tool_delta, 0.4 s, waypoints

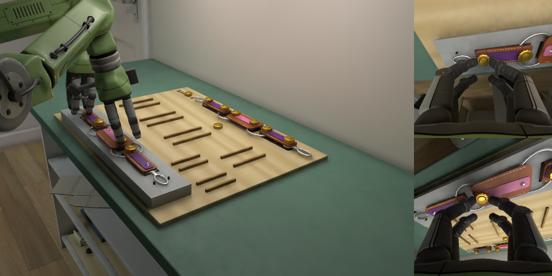R -168 371 799, 20 98 6, -27 -1 96, 21, tips 18 -19 148, 18 18 147, -18 19 146, -18 -20 146. L -315 372 949, -11 99 -5, 46 1 -89, 19, tips 18 18 147, 18 -17 146, -18 -19 147, -18 19 147. Base. Camera 442, 1 43 90, 100 -2 0

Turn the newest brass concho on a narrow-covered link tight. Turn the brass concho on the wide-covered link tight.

R503509500484500426499t500501499i500499500m500499500r500501500 L500500500t500500500i500499501m500501500r500499500 B500500500
